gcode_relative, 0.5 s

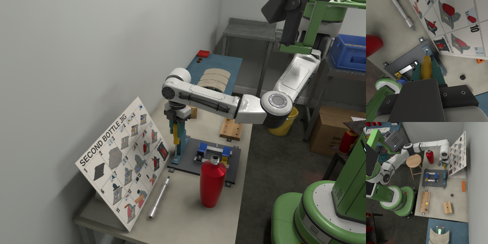R 770 294 173, 0 0 -100, 93 -37 0, 27. Base. Camera 530 1092 797, 22 -79 -57, -96 -29 4

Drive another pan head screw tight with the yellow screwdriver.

G91 G1 X-0.2 Y-0.5 Z-8.8 A-0.1 B-0.2 C22.8 S0.0
